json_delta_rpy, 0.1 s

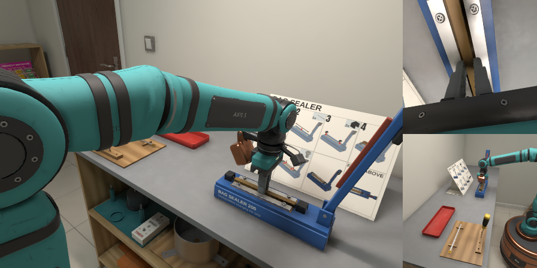R 570 -247 80, 0 0 -100, -96 28 0, 13. Base. Camera -42 -281 518, 85 32 -42, 36 -93 2

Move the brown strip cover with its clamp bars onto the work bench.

{"arm": {"position": {"x": 0.2, "y": 0.3, "z": 1.4}, "grip": 0.00}}
